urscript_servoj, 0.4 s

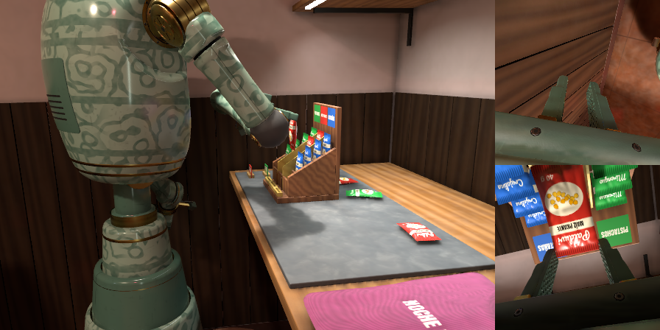R joints 36 21 -69 117 20 -147 -41, 461 -159 1057, 82 -50 -27, 52 85 1, 53. L joints 5 16 -67 69 17 -103 65, 205 230 646, 16 58 -80, -57 -61 -56, 26. Torso joints 425. Base. Camera -414 -1008 1179, 62 75 -22, 77 -64 -2
servoj([0.6290, 0.3689, -1.2086, 2.0413, 0.3448, -2.5679, -0.7105]) # right
rq_move(131) # right
servoj([0.0951, 0.2809, -1.1690, 1.2104, 0.2983, -1.7902, 1.1306]) # left
rq_move(194) # left
set_torso([0.425])
set_base([0.000, 0.000, 0.0000])

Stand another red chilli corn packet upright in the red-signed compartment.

servoj([0.6786, 0.4146, -1.2588, 1.9710, 0.3356, -2.4529, -0.6920]) # right
rq_move(136) # right
set_base([0.000, 0.000, 0.0005])
